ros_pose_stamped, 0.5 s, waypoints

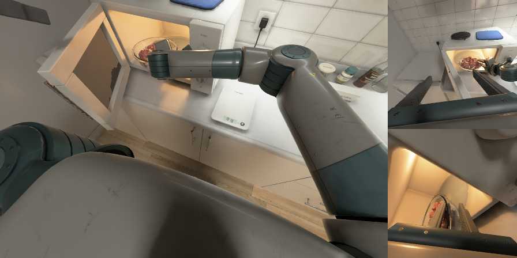R 623 341 128, 83 31 -46, -30 -45 -84, 39. L 284 516 377, 83 17 -53, 20 -98 -1, 128. Camera 115 31 494, 45 19 -87, 39 -92 0
right_pose: {position: {x: 0.6234, y: 0.3409, z: 0.1279}, orientation: {x: -0.771, y: 0.369, z: -0.361, w: 0.373}}
right_gripper: {position: 0.0385}
left_pose: {position: {x: 0.2836, y: 0.5161, z: 0.3768}, orientation: {x: -0.870, y: -0.085, z: -0.483, w: 0.052}}
left_gripper: {position: 0.1280}

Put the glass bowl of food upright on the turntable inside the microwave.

right_pose: {position: {x: 0.6878, y: 0.3553, z: 0.1280}, orientation: {x: -0.748, y: 0.406, z: -0.368, w: 0.375}}
right_gripper: {position: 0.0352}
left_pose: {position: {x: 0.2832, y: 0.5156, z: 0.3774}, orientation: {x: -0.870, y: -0.084, z: -0.483, w: 0.053}}
